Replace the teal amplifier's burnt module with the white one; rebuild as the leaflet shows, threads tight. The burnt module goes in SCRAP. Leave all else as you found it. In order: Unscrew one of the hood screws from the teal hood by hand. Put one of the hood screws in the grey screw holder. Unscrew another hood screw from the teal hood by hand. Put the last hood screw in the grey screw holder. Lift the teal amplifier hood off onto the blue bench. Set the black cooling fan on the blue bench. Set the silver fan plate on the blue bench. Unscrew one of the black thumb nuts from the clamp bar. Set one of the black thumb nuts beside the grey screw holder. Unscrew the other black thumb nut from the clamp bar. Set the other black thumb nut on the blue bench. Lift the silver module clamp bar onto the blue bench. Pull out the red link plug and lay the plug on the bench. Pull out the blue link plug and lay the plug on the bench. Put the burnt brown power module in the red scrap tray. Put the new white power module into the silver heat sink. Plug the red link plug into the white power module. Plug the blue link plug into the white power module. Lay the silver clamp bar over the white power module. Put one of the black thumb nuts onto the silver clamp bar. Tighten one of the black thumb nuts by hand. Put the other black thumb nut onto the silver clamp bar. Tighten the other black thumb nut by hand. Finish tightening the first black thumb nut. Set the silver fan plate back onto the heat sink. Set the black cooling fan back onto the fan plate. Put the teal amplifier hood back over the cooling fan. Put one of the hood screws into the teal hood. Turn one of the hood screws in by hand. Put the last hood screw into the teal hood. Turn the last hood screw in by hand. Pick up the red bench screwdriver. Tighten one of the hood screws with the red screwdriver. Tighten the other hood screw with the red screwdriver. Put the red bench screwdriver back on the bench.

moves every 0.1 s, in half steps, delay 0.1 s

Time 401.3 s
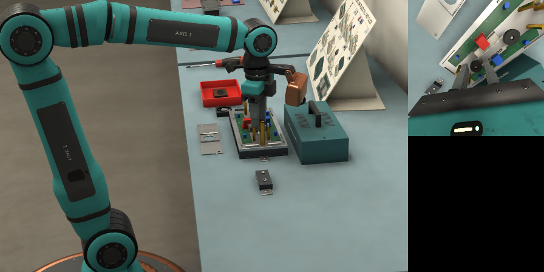C526 R524686637500600500545500589034

hold
hold
R498498499500506500500
R498498499500532500500
R498498499500562500500
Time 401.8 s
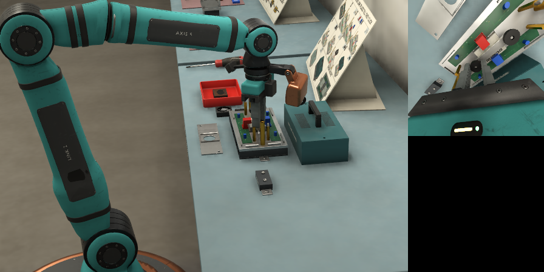C526 R524686637500600500545500589024

R498498499500586500500
R498498499500594500500
R498498499500594500500
R498498499500594500500
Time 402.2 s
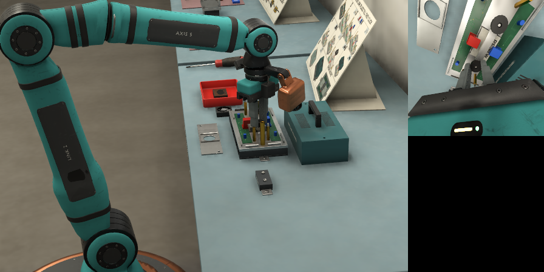C526 R524686637500600500577500563023

R497498501500596500500
R498498499500590500500
R498498499500564500500
R498498499500534500500
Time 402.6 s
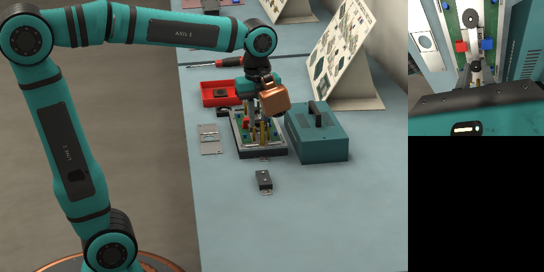C526 R524686637500600500599500513024

hold
hold
hold
R498498499500506500500
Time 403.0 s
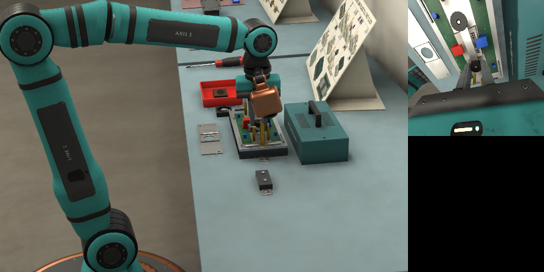C526 R524686637500600500600500498022

R498498499500510500500
R498498499500516500500
R498498499500518500500
R498498499500520500500
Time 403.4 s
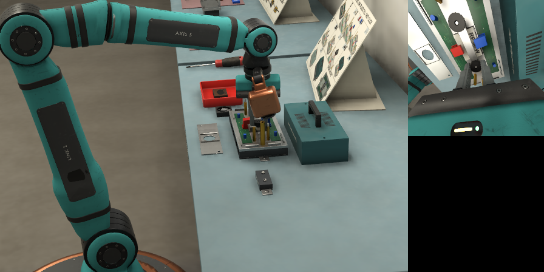C526 R524686637500600500600500493022

R498498499500520500500
R498498499500496500500
hold
hold
